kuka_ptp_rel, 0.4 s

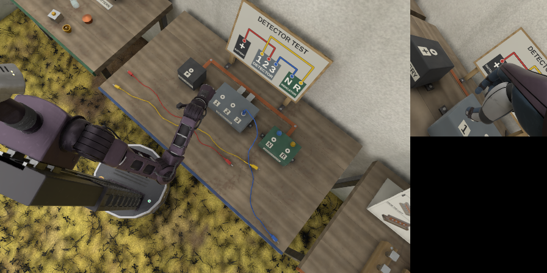R joints -2 32 18 111 36 -59 -9, 485 -364 158, 35 -8 -94, 94 6 34, 15, tips 12 19 104, 13 59 105, 5 36 62, -8 33 56, -18 33 50. Torso joints 769. Base. Camera 24 -537 1204, 25 10 -96, 38 -92 1

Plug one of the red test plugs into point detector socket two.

PTP_REL {A1 -2.73, A2 -15.40, A3 -3.89, A4 5.46, A5 -7.97, A6 6.49, A7 4.27}
GRIP(15.7)
